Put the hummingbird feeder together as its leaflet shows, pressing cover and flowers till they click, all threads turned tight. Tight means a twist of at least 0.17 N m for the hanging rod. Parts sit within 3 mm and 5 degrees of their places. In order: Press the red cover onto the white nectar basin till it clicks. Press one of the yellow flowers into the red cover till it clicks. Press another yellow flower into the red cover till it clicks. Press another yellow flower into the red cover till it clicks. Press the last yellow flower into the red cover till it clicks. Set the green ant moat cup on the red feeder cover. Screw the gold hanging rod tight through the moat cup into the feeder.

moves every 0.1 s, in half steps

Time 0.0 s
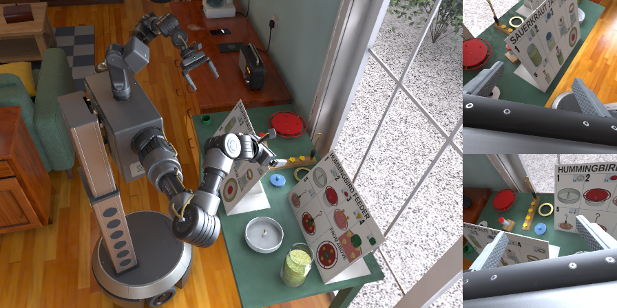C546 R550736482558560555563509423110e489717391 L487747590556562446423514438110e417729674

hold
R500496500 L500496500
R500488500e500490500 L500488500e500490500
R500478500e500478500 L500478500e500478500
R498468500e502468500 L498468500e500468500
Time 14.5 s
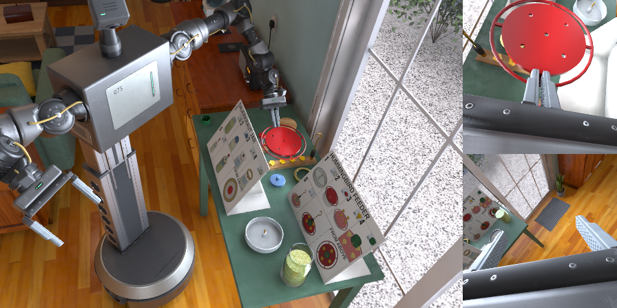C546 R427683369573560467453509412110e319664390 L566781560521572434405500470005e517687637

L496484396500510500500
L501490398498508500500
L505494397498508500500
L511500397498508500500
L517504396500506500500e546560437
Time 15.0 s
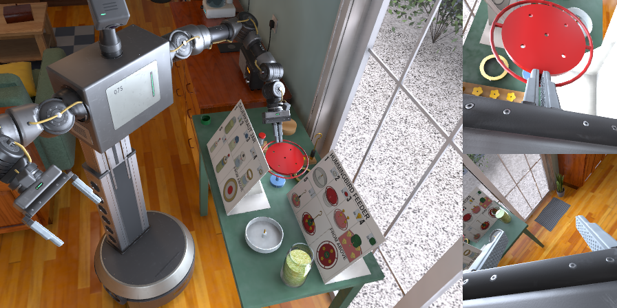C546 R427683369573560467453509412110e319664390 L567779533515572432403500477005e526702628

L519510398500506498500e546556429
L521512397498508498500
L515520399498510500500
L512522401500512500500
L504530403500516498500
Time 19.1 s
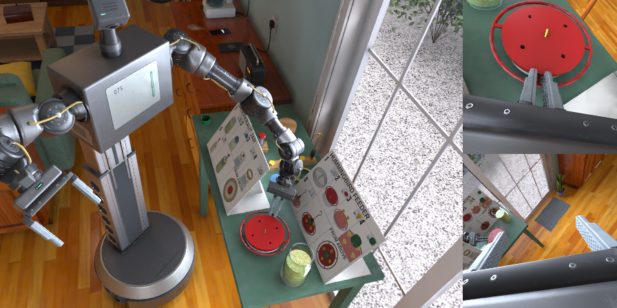C546 R427683369573560468453509412110e319664390 L560820470468564430409500542011e538736549

L500486500
L500470498502500500500
L501454487511504496500
L502448471524508489500
L503454454535510482500
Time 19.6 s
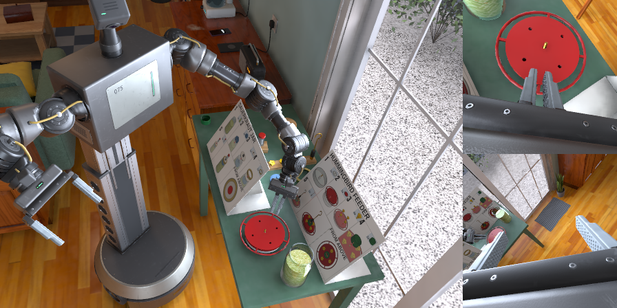C546 R427683370573560467453509412110e319664390 L561810467470573439411500545011e542730550

L503468446543508479500
L501484449548506476500
L496500460548504476500
L484516481548500476500
L475528499546496474500
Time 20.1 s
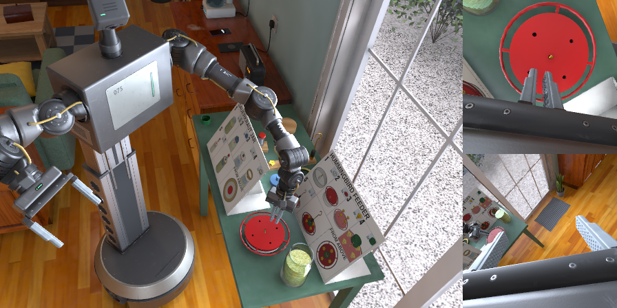C546 R427684369573560468453509412110e319664390 L559810457486596475412499547011e539717523

L473536508538494478500
L474540503530494486500
L481542496517496492500
L490536490
L494528493
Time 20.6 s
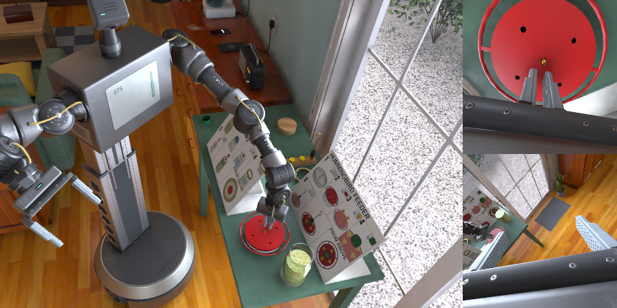C546 R427684369573560468453509412110e319664390 L554819456496600492410500544011e528721508

L497522497
L500516502
L500520502
L500522502
hold
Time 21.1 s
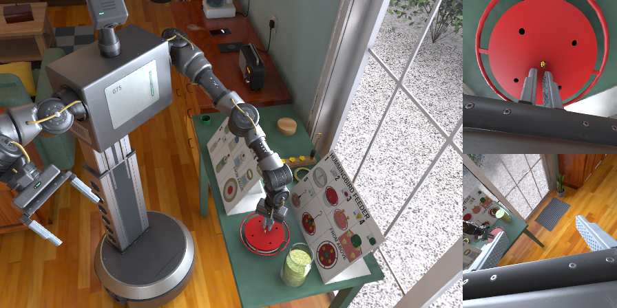C546 R426683369573560467453509412110e319664390 L554820456496600492410500544011e524722504

hold
hold
L501502504
L506482509500500500527
L525452519498500500500
L542428532497498503500
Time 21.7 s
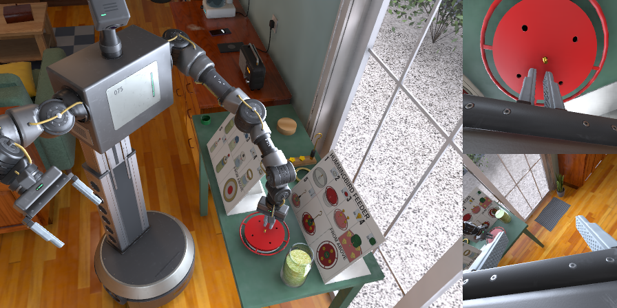C546 R427684369573560468453509412110e319664390 L556816458496600492410500544021e531719511

L557430555491496506500
L565446576483492508500
L560472598476488511500
L544494613470486514500e549518682
L526508623468484513500
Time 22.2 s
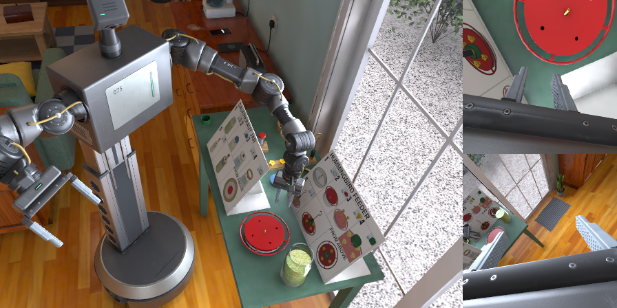C546 R427684369573560468454509412110e319664390 L570805479490596476407500537038e547715544

L516510623468480511500
L502512624471476510500
L494514626477470507500
L488518627484466503500
L484520626490462502500
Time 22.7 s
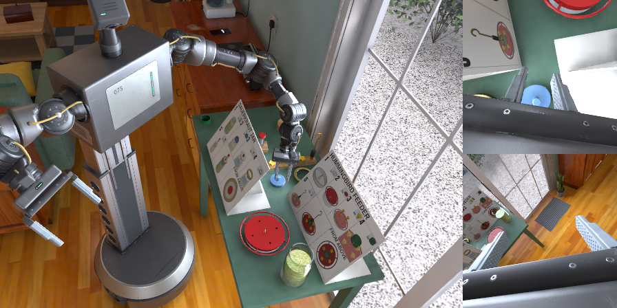C546 R427683369573560468454509412110e319664390 L571808512494588453401500514038e543720590

L482520627494460501500
L479518625496456501500
L479514615500458500500
L483510596502462500500
L488508568502472502500
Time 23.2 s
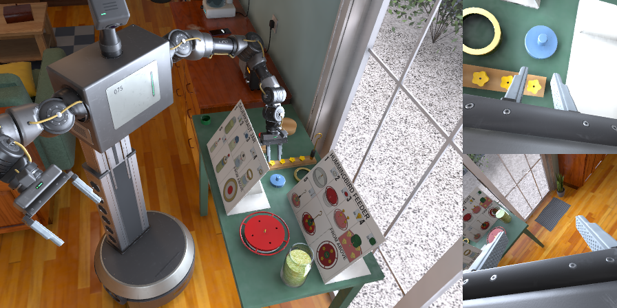C546 R427683369573560468454509412110e319664390 L566812542512587452403500477038e531715618

L492506540502482502500
L498504519
L501502506500498500500
hold
hold
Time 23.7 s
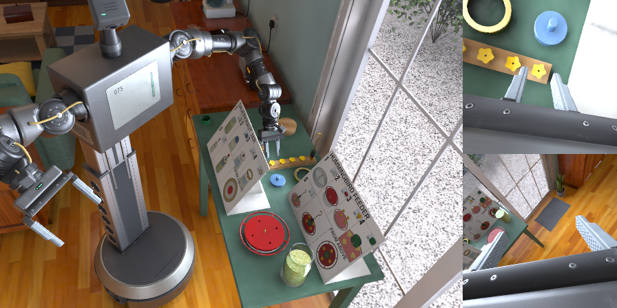C546 R427683369573560468453509412110e319664390 L565813547515587454405500469038e529713621

L501512494
L505526487
L505538487
L506542491
L503534495
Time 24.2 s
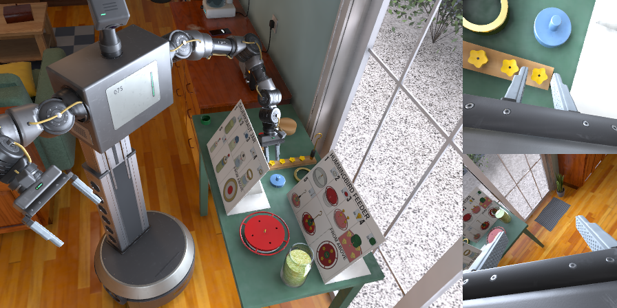C546 R427684369573560468453509412110e319664390 L566820545515588454405499469038e530718617

L500522498
L498510502
L500504500
hold
hold
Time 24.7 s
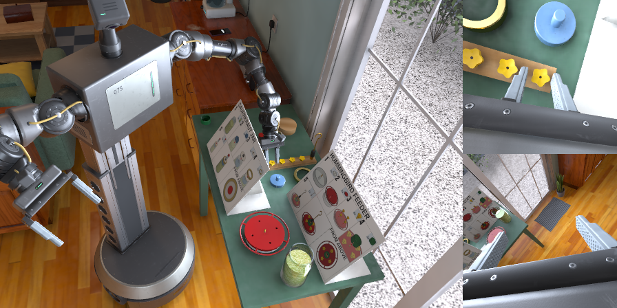C546 R427683369573560468453509412110e319664390 L566823545515587454405500469038e530721616

L500500500500498500478
hold
hold
hold
hold
hold
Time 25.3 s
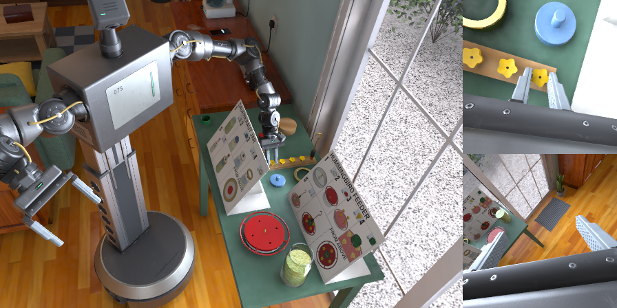C546 R427683369573560468453509412110e319664390 L566823545515587454405500468026e530721616

L500484500
L502468498500502500500
L506454482500504500500
L511448463500508500500
L516438439500512500500
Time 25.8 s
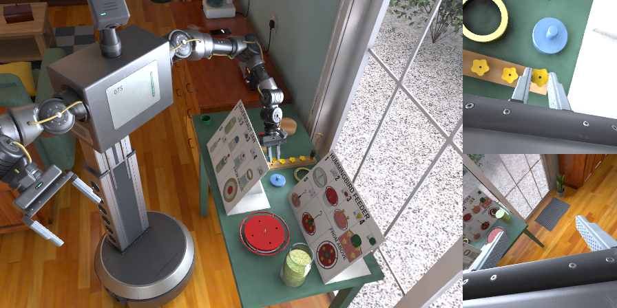C546 R427683369573560467453509412110e319664390 L568815541514587453404500471026e531717616

L520432422500512500500
L523432415500510500500
L523436413
L526440411500496500500
L525446407500486500500
